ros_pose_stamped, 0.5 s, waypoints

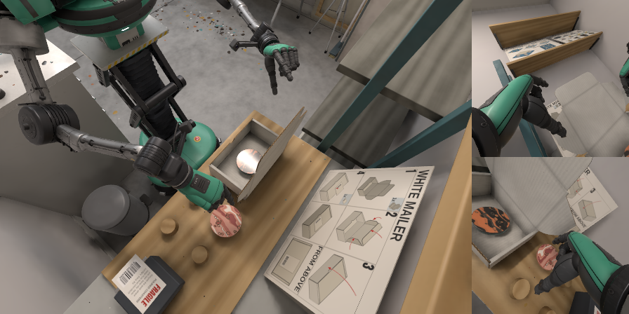R 611 -195 130, 2 -1 -100, 92 38 1, 72, tips 15 -12 123, 15 105 124, 6 43 74, -10 40 66, -21 39 60. L 565 141 263, 75 -50 -44, -37 24 -90, 72, tips 15 12 123, 15 -105 124, 6 -44 74, -10 -40 66, -21 -39 60. Base. Camera 752 -286 715, -26 34 -90, 75 66 4
right_pose: {position: {x: 0.6112, y: -0.1949, z: 0.1299}, orientation: {x: 0.556, y: 0.831, z: 0.001, w: 0.010}}
right_gripper: {position: 0.0716}
right_thumb: {thumb_x: 0.0148, thumb_y: -0.0124, thumb_z: 0.1229}
right_index: {index_x: 0.0150, index_y: 0.1053, index_z: 0.1238}
right_middle: {middle_x: 0.0064, middle_y: 0.0431, middle_z: 0.0738}
right_ring: {ring_x: -0.0096, ring_y: 0.0402, ring_z: 0.0660}
right_little: {little_x: -0.0215, little_y: 0.0391, little_z: 0.0598}
left_pose: {position: {x: 0.5653, y: 0.1414, z: 0.2626}, orientation: {x: -0.403, y: 0.745, z: -0.468, w: 0.251}}
left_gripper: {position: 0.0719}
left_thumb: {thumb_x: 0.0151, thumb_y: 0.0123, thumb_z: 0.1230}
left_index: {index_x: 0.0151, index_y: -0.1054, index_z: 0.1237}
left_middle: {middle_x: 0.0061, middle_y: -0.0439, middle_z: 0.0741}
left_ring: {ring_x: -0.0098, ring_y: -0.0402, ring_z: 0.0663}
left_little: {little_x: -0.0213, little_y: -0.0390, little_z: 0.0597}
base: {forward: 0.0000, left: 0.0000, turn_left: 0.000}

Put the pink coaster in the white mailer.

right_pose: {position: {x: 0.6771, y: -0.2069, z: 0.0849}, orientation: {x: 0.576, y: 0.817, z: -0.001, w: 0.004}}
right_thumb: {thumb_x: 0.0148, thumb_y: -0.0126, thumb_z: 0.1232}
right_index: {index_x: 0.0150, index_y: 0.1055, index_z: 0.1241}
right_middle: {middle_x: 0.0064, middle_y: 0.0431, middle_z: 0.0739}
right_ring: {ring_x: -0.0096, ring_y: 0.0403, ring_z: 0.0660}
right_little: {little_x: -0.0213, little_y: 0.0391, little_z: 0.0598}
left_pose: {position: {x: 0.5654, y: 0.1414, z: 0.2626}, orientation: {x: -0.403, y: 0.745, z: -0.468, w: 0.251}}
left_gripper: {position: 0.0717}
left_thumb: {thumb_x: 0.0150, thumb_y: 0.0120, thumb_z: 0.1231}
left_index: {index_x: 0.0155, index_y: -0.1057, index_z: 0.1242}
left_middle: {middle_x: 0.0061, middle_y: -0.0439, middle_z: 0.0740}
left_ring: {ring_x: -0.0099, ring_y: -0.0400, ring_z: 0.0668}
left_little: {little_x: -0.0213, little_y: -0.0394, little_z: 0.0596}
base: {forward: 0.0001, left: -0.0001, turn_left: 0.000}
